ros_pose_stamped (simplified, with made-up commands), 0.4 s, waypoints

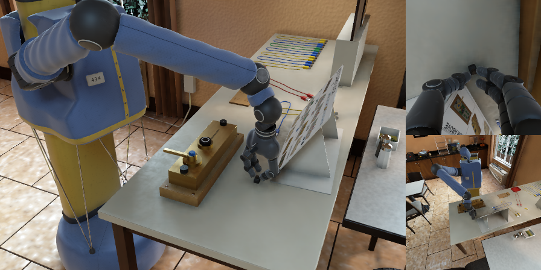R 821 72 36, -15 17 -97, -98 6 17, 10, tips 0 -16 176, 15 15 178, -15 16 177. Base. Camera 1393 -814 816, -58 63 -52, 74 67 -1
pose: {position: {x: 0.8208, y: 0.0724, z: 0.0358}, orientation: {x: -0.675, y: 0.728, z: 0.115, w: 0.001}}
gripper: {position: 0.0097}
thumb: {thumb_x: 0.0000, thumb_y: -0.0163, thumb_z: 0.1760}
index: {index_x: 0.0152, index_y: 0.0155, index_z: 0.1776}
middle: {middle_x: -0.0152, middle_y: 0.0163, middle_z: 0.1775}
base: {forward: 0.0000, left: 0.0000, turn_left: 0.000}

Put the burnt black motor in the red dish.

pose: {position: {x: 0.8212, y: 0.0719, z: 0.0317}, orientation: {x: -0.675, y: 0.728, z: 0.115, w: 0.001}}
gripper: {position: 0.0049}
thumb: {thumb_x: 0.0000, thumb_y: -0.0134, thumb_z: 0.1750}
index: {index_x: 0.0152, index_y: 0.0128, index_z: 0.1765}
middle: {middle_x: -0.0152, middle_y: 0.0133, middle_z: 0.1764}
